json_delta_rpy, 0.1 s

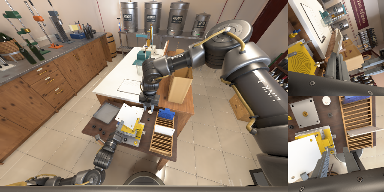R 497 -30 1122, 1 0 -100, -26 -97 0, 34. L 440 145 1049, 96 -27 0, -16 -57 81, 3. Base. Head 0 46. Camera 131 -1 1617, 70 0 -72, 0 -100 0

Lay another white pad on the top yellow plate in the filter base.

{"right": {"position": {"x": -0.1, "y": -1.2, "z": -0.6}}, "left": {"position": {"x": 0.1, "y": 1.3, "z": -6.5}, "rotation": {"roll": -5.1, "pitch": 1.2, "yaw": -0.3}, "grip": 0.00}}
